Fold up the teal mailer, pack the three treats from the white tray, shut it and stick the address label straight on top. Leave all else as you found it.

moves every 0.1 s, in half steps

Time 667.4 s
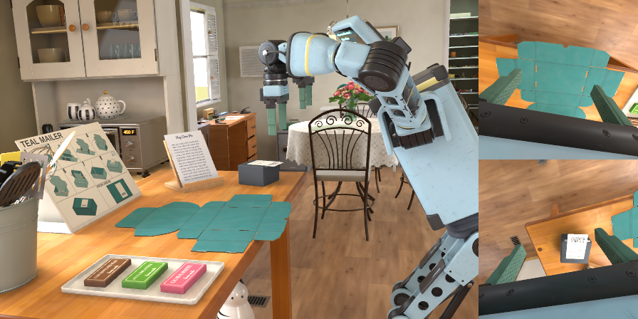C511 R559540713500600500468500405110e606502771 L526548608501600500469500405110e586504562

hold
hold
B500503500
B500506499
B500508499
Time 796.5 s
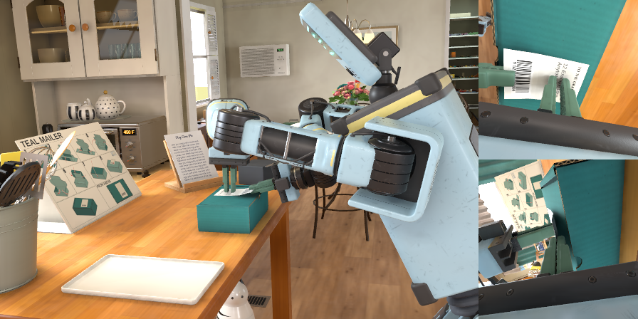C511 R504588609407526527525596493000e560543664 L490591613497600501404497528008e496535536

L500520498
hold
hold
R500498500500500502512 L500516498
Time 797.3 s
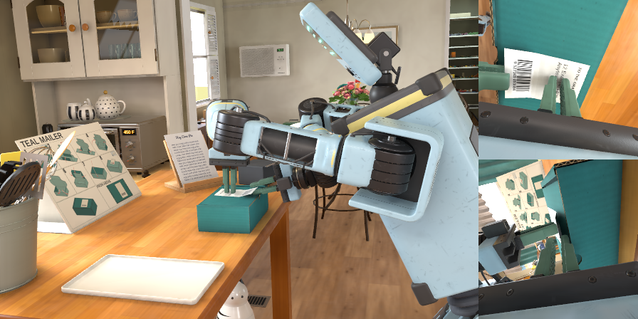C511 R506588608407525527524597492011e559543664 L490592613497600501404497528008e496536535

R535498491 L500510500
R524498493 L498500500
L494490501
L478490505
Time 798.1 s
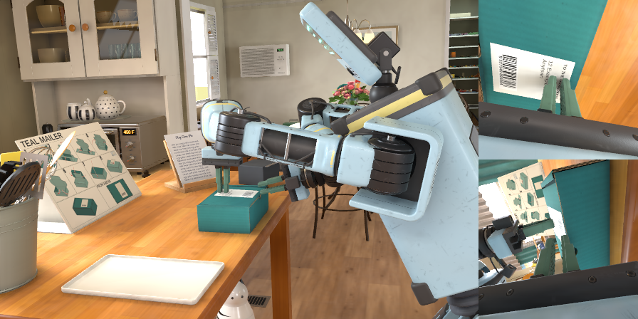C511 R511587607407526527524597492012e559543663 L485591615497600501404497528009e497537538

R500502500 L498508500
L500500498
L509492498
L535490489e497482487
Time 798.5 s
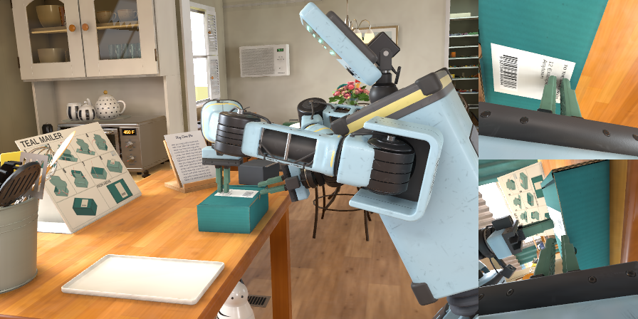C511 R511587607407526527525597492011e559543663 L485591614497600501404497528009e497537537

L557496484
L544510487
L520520494
L506516499
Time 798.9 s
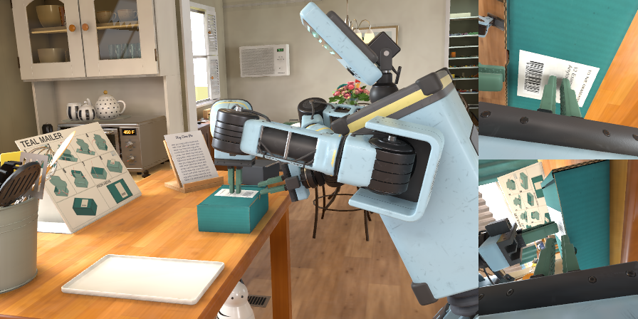C511 R511587607407526527525597492012e559543663 L494592612497600501404497528008e496535534

L502508500
L504500499
L511492496
L535490491
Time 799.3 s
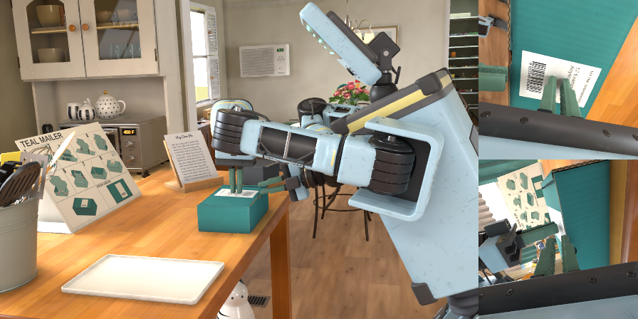C511 R511587607407526527525597492012e559543663 L495591611497600501404497528009e496535534

L556498486
L546512488
L520518494e499498496
L504514499
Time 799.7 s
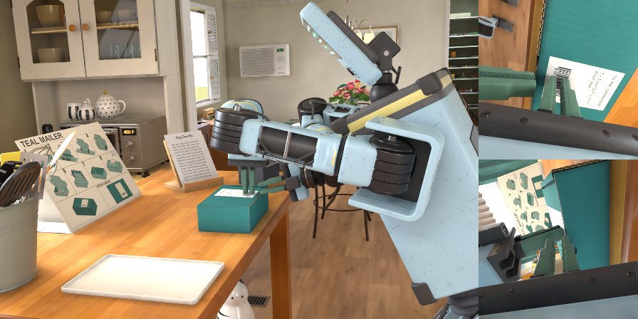C511 R511587607407526527525597492012e559543663 L504592609497600501404497527008e495534532

hold
hold
L500490500498502500540
L500466498500502500540
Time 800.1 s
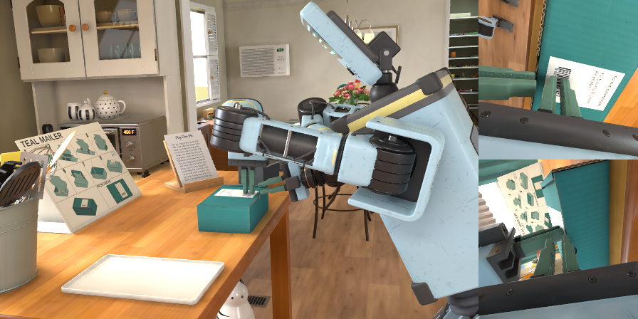C511 R511587607407526527525597492011e559543663 L504591609497600500404497528009e495533532

L497434487502500498540
R500498502500500498540 L490420471504498499538
R501484513498500491540 L481426447508500500500
R503464525496500483540 L475444427513500499500e483476404
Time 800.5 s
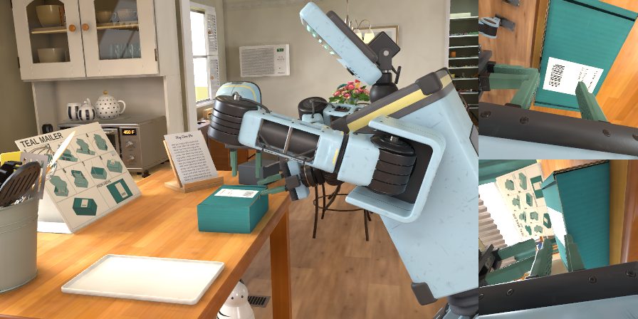C511 R511586608408528527527596492027e560542664 L502577603497600505404496528060e494527524

R506444536494500474533 L470456415515500499500
R510428545491500467500e580430563 L470460413515500499500e489496438
R511420552490500463500e591428559 L470462413515500499500e495500392
R511422552489500465500e589442551 L470466415516500500500
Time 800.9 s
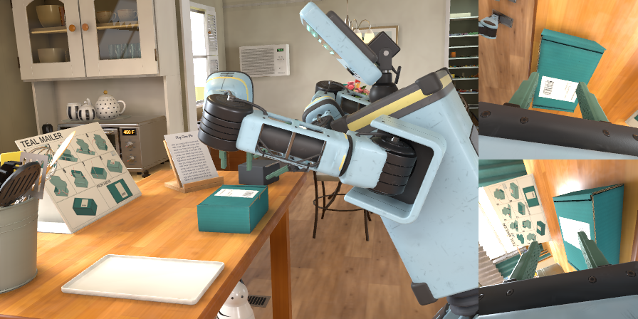C511 R513571618417550525548586486060e576528677 L495567585498599515404493527060e491526500

R510438539490500471500e570458534 L477472429513500499500
R508454528493500478500 L484480453506500499500
R504476517497500487500 L491490477
L495498493500500500500
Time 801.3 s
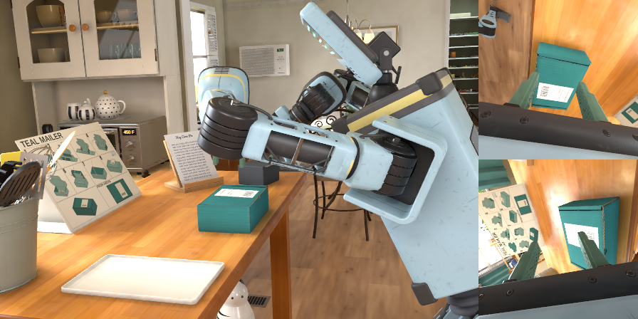C511 R515561624426564521562577482060e587521682 L491563573498597522404492526060e493527486

hold
L500500500
hold
hold
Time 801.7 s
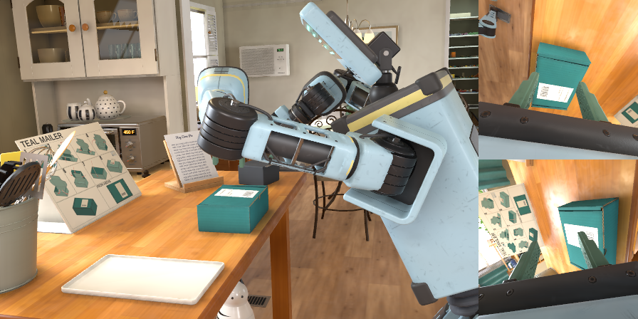C511 R514561624427564521562576482060e587521682 L491563573498597522404492526060e493527486

hold
hold
hold
hold
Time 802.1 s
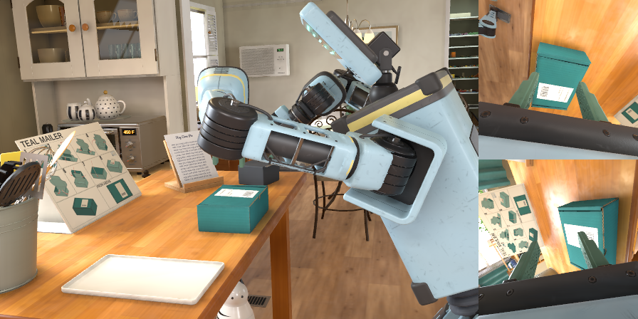C511 R514561624427564521562576482060e587521682 L491563573498598522404492526060e493527486

hold
hold
hold
hold
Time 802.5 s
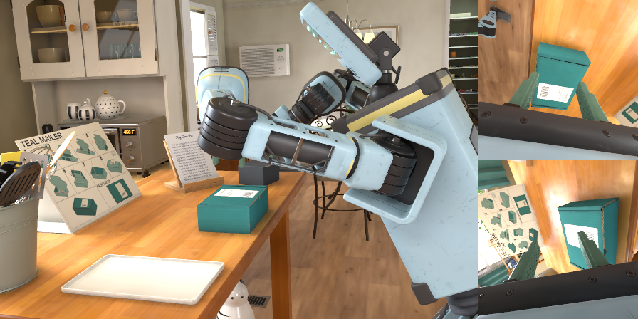C511 R514561624427564521562576482060e587521682 L491563573498598522404492526060e493527486

done
